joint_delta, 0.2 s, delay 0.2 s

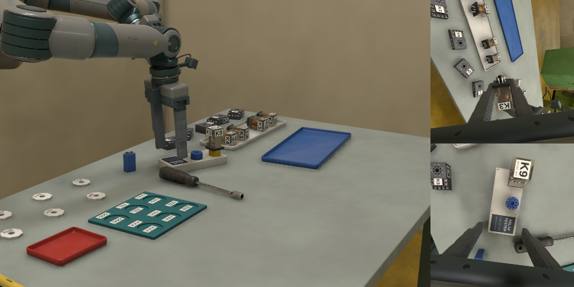R joints 75 76 -85 115 81 -78 14, 505 -453 855, 8 4 -100, 43 -90 0, 90. L joints 78 11 -84 122 38 -73 153, 535 -186 986, 49 -59 -64, 42 -49 76, 34. Torso joints 679. Camera 343 -2063 1340, 16 95 -28, 99 -16 1

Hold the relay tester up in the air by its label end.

R464490485486470541503500 L500500500500500500500490
